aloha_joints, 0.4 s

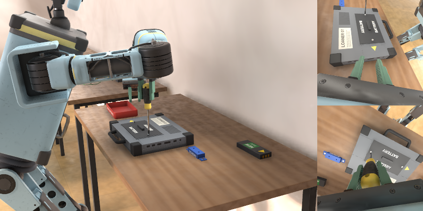R joints 119 18 -87 110 -83 94 -138, 394 -24 205, -3 -2 -100, -76 65 0, 33. L joints 40 66 -21 111 -65 80 -74, 383 277 119, -13 -75 -64, -99 17 0, 30. Torso joints 433. Base. Camera 173 -1448 584, 18 94 -28, 98 -20 -5
[0.705, 1.144, -0.364, 1.931, -1.138, 1.402, -1.295, 0.27, 2.069, 0.314, -1.517, 1.917, -1.443, 1.642, -2.401, 0.30, 0.433, 0.000, 0.000, 0.000]

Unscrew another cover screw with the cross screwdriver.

[0.704, 1.144, -0.364, 1.930, -1.138, 1.402, -1.296, 0.27, 2.101, 0.329, -1.550, 1.920, -1.406, 1.586, -1.542, 0.00, 0.433, 0.000, 0.000, 0.000]
